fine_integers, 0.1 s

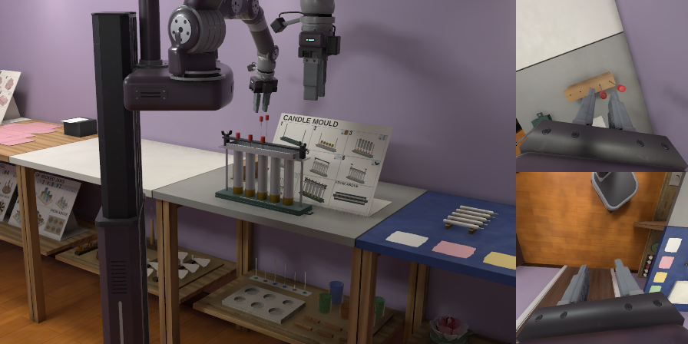R 300 -387 470, 0 0 -100, 42 91 0, 47. L 295 708 255, -9 24 -97, 94 34 0, 26. Base. Camera 66 -1661 649, 9 96 -26, 100 -9 1
30004,-38696,46952,-6735,-30631,-29,4667,29473,70751,25460,-16731,-23958,-2116,2647,0,0,0

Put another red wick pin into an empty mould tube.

30002,-38697,46950,-6737,-30637,-46,4667,29519,70647,23731,-16732,-23956,-2111,2647,1,-1,-1
